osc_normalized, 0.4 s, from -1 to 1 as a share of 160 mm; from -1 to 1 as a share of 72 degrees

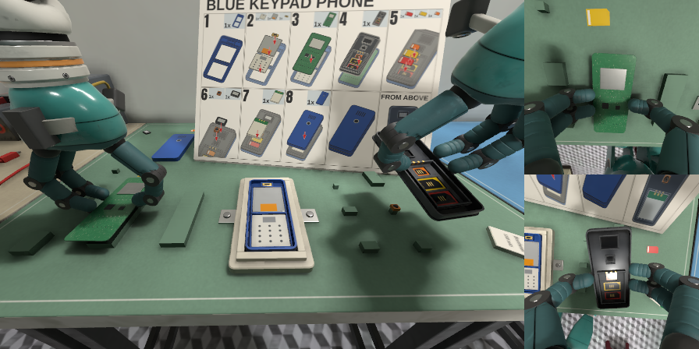R 417 -95 77, 30 11 -95, 42 -91 2, 43, tips 0 -31 130, 12 29 131, -12 29 131. L 313 257 16, -1 0 -100, 28 -96 0, 41, tips 0 29 130, 12 -28 130, -12 -29 130. Base. Head 17 34. Camera 192 25 189, 79 24 -56, 29 -96 0

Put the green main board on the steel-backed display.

[0.000, 0.000, 0.000, 0.000, 0.000, 0.000, 0.54, 0.000, 0.000, 0.000, 0.000, 0.000, 0.000, 0.000, 0.000, 0.000, 0.068, -0.263, 0.287, 0.000, 0.000, 0.000, 0.59, 0.000, 0.000, 0.000, 0.000, 0.000, 0.000, 0.000, 0.000, 0.000, 0.000, 0.000, 0.000, 0.000, 0.000]
